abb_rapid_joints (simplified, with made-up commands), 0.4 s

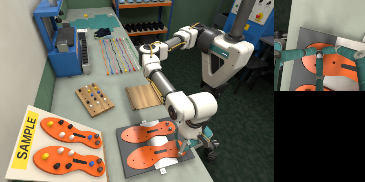R joints 94 -9 -87 73 -93 92 -72, 445 249 877, 0 0 -100, 90 -44 0, 13, tips 0 -13 199, 11 6 199, -11 7 199. Torso joints 279. Base. Camera 777 452 1529, -34 -66 -67, -90 44 2
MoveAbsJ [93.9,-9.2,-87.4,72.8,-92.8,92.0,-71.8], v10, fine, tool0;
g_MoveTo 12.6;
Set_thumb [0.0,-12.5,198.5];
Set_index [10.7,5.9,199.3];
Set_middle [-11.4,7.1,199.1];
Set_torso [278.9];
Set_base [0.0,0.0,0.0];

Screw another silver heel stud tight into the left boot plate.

MoveAbsJ [93.6,-9.3,-87.0,72.6,-93.2,92.6,-10.0], v10, fine, tool0;
g_MoveTo 0.5;
Set_thumb [0.0,-0.8,194.4];
Set_index [-7.0,-3.7,191.8];
Set_middle [4.6,-2.5,192.5];
Set_base [0.0,0.1,0.0];
